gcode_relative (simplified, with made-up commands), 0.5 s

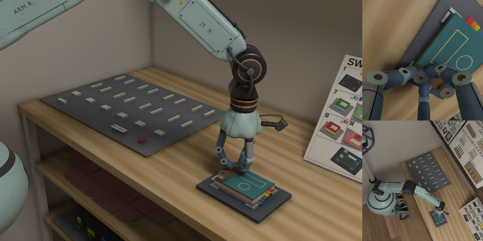R 430 -395 52, 0 0 -100, -100 -9 0, 17, tips 0 -19 146, 14 5 145, -12 10 146. Base. Camera -264 -878 580, 64 62 -44, 70 -71 2

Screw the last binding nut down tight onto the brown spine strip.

G91 G1 X-0.1 Y-0.2 Z0.6 A0.1 B0.0 C-9.4 S0.8
M100 (index) 0.6 3.1 1.6
M100 (middle) -1.4 -3.8 -1.7
